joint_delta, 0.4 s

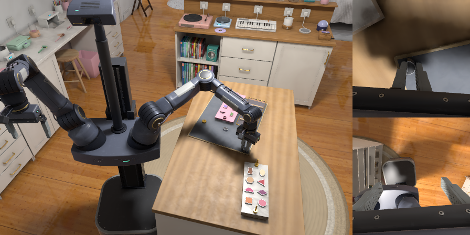R joints -12 11 14 67 -22 110 20, 396 -203 1284, 0 0 -100, 0 -100 0, 110. L joints -55 -57 -88 83 -73 82 -85, 133 680 909, 0 -1 -100, -70 -71 1, 16. Torso joints 531. Base. Camera 1144 317 1983, -76 1 -65, 2 100 -1

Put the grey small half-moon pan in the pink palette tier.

L509521516498516515502485 B500500500
